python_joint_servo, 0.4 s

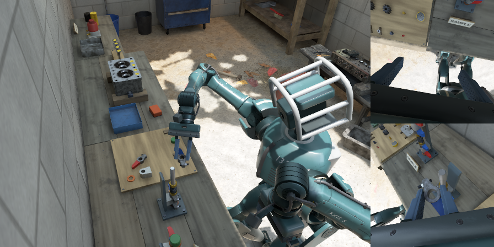R joints 121 53 -95 113 -62 56 -3, 440 -83 1046, 30 64 -71, 91 -43 0, 31. L joints 170 52 -132 93 134 -115 33, 329 332 1155, 0 0 -100, 0 -100 0, 110. Torso joints 251. Base. Camera 642 637 1844, -22 -73 -65, -96 29 0
right.servo_j([2.112, 0.927, -1.652, 1.978, -1.084, 0.986, -0.059])
right.gripper.move(0.031)
left.servo_j([2.963, 0.912, -2.303, 1.621, 2.334, -2.013, 0.580])
left.gripper.move(0.110)
torso.move(0.251)
base.move(0.000, 0.000, 0.000)

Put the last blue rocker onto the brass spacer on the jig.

right.servo_j([2.067, 0.825, -1.587, 1.847, -0.954, 1.042, -0.254])
right.gripper.move(0.020)
left.servo_j([2.963, 0.913, -2.304, 1.622, 2.335, -2.013, 0.581])
